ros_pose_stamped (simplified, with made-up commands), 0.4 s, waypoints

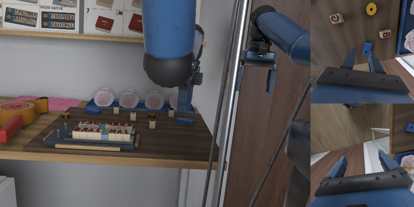R 571 -93 136, 0 0 -100, 0 100 0, 94. L 520 133 69, 0 1 -100, 95 -32 0, 41. Base. Camera -300 190 288, 97 4 -25, 6 -100 6
right_pose: {position: {x: 0.5714, y: -0.0929, z: 0.1365}, orientation: {x: 0.000, y: -1.000, z: 0.000, w: 0.000}}
right_gripper: {position: 0.0940}
left_pose: {position: {x: 0.5203, y: 0.1328, z: 0.0691}, orientation: {x: -0.814, y: -0.581, z: -0.004, w: 0.002}}
left_gripper: {position: 0.0410}
base: {forward: 0.0000, left: 0.0000, turn_left: 0.000}

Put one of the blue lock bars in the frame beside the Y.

right_pose: {position: {x: 0.5712, y: -0.0927, z: 0.1366}, orientation: {x: 0.000, y: -1.000, z: 0.000, w: 0.000}}
left_pose: {position: {x: 0.5329, y: 0.1172, z: 0.0687}, orientation: {x: -0.814, y: -0.581, z: -0.003, w: -0.002}}
base: {forward: 0.0001, left: 0.0000, turn_left: 0.000}
